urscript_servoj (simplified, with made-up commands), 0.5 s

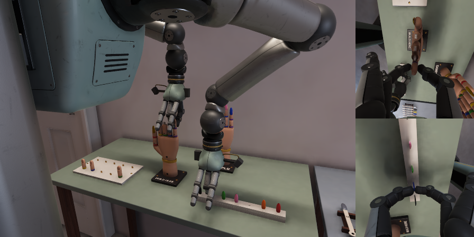R joints 81 38 -126 112 -55 -17 -20, 361 -200 41, -8 0 -100, -100 0 8, 0, tips 0 -11 130, 23 102 129, 0 7 131, -23 102 129. L joints 102 2 -113 94 -68 16 -1, 455 -34 229, -9 3 -100, 99 -4 -9, 11, tips 0 14 144, 23 -85 143, 0 -14 146, -23 -81 144. Torso joints 845. Base. Camera -251 -394 473, 86 43 -27, 43 -90 -5
right: servoj([1.4118, 0.6561, -2.1931, 1.9526, -0.9559, -0.2957, -0.3469])
right: rq_move(254)
right: set_thumb([0.000, -0.011, 0.130])
right: set_index([0.023, 0.102, 0.129])
right: set_middle([0.000, 0.007, 0.131])
right: set_ring([-0.023, 0.102, 0.129])
left: servoj([1.7872, 0.0276, -1.9749, 1.6346, -1.1923, 0.2793, -0.0165])
left: rq_move(233)
left: set_thumb([0.000, 0.014, 0.144])
left: set_index([0.023, -0.085, 0.143])
left: set_middle([0.000, -0.014, 0.146])
left: set_ring([-0.023, -0.081, 0.144])
set_torso([0.845])
set_base([0.000, 0.000, 0.0000])

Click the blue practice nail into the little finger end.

right: rq_move(255)
right: set_thumb([0.000, 0.004, 0.119])
right: set_index([0.023, 0.096, 0.134])
right: set_middle([0.000, -0.016, 0.113])
right: set_ring([-0.023, 0.096, 0.134])
left: rq_move(255)
left: set_thumb([0.000, 0.011, 0.143])
left: set_index([0.023, -0.087, 0.141])
left: set_middle([0.000, -0.011, 0.145])
left: set_ring([-0.023, -0.082, 0.143])
set_base([0.000, 0.000, -0.0003])
